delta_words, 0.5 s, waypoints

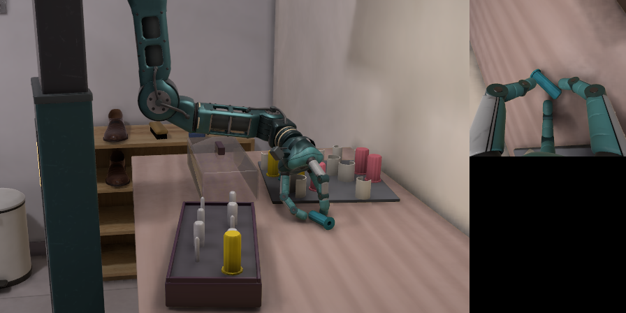R 176 471 1183, 29 79 -55, -36 62 70, 43, tips 0 -31 153, 25 15 152, -25 14 152. Base. Camera 1279, 0 29 96, 100 -1 0

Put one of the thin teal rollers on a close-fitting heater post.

R right 2 down 6 near 2 close 5t500500500i497498501m503498501 B500500500
